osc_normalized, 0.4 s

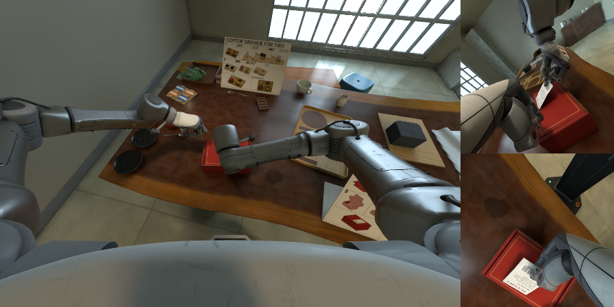R 531 -3 138, 79 -1 -62, -62 1 -79, 0, tips 18 45 132, 18 54 135, 7 48 68, -12 47 60. L 584 136 163, 1 -24 -97, -3 97 -24, 0, tips 23 -48 87, 19 -52 135, 7 -47 80, -11 -44 72. Base. Head 0 57. Camera 126 1 754, 54 0 -84, 0 -100 0

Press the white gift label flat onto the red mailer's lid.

[-0.055, -0.003, -0.116, 0.000, 0.000, 0.000, 1.00, 0.000, 0.000, 0.000, 0.000, 0.000, 0.000, 0.000, 0.000, 0.000, 0.000, 0.000, 0.000, 0.000, 0.000, 0.000, 0.000, 0.000, 0.000, 1.00, 0.000, 0.000, 0.000, 0.000, 0.000, 0.000, 0.000, 0.000, 0.000, 0.000, 0.000, 0.000, 0.000, 0.000, 0.000, 0.000, 0.000]
